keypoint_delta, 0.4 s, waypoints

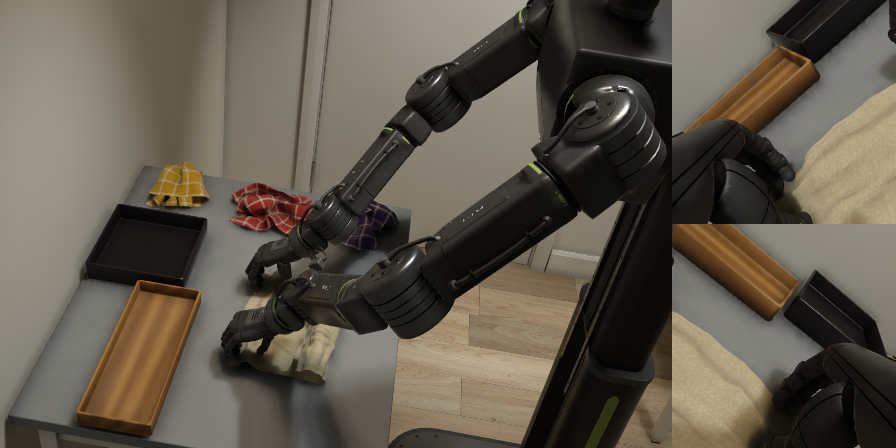R -12 1097 1143, -4 100 -7, -98 -3 18, 26, tips 13 20 105, 18 58 105, 3 59 105, -11 59 102, -23 61 92. L -36 1098 992, -1 100 7, 99 2 -17, 27, tips 13 -20 104, 17 -59 105, 3 -59 105, -10 -59 102, -23 -61 92. Base. Camera 1111, 7 63 77, 99 -11 0

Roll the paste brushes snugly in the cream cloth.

R500503500505501499496501501i500500500m500500500r500500500l500500500 L500505501505499499497499501t500500500i500501500r500500500l500500500 B500500500
